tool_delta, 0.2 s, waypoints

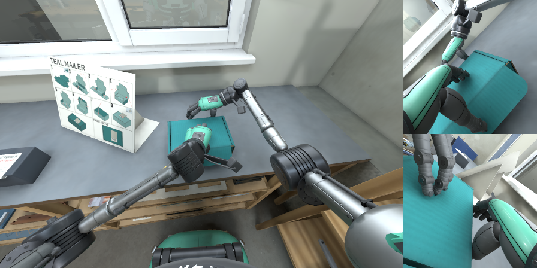R -3 430 442, -34 94 -1, -93 -34 -12, 80, tips 14 -1 124, 21 94 126, 4 94 125, -12 95 122, -28 94 107. L 15 404 284, 5 96 29, -19 29 -94, 96, tips 16 12 122, 21 -106 124, 4 -106 126, -13 -107 121, -28 -103 103. Base. Head -4 40. Camera 1256, 1 76 65, 100 -1 0

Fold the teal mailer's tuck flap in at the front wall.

R500500500500500500499t502500500i500500500m500500500r500500500l500501500 L495489509514500500495t501495501i500500499m500500500r500500500l500499499 B500500500 E500501
